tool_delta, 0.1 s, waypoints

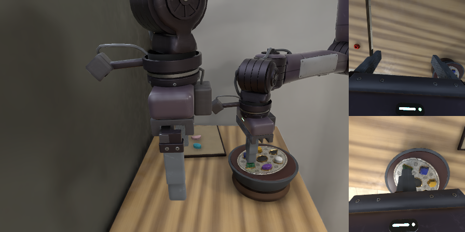R 165 353 487, 1 100 0, -7 0 100, 0. L -6 202 280, 0 100 0, 8 0 100, 110. Base. Camera 461, -3 42 91, 100 7 0

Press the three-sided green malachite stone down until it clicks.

R500500505501500501501 L500500500500500500500 B500500500
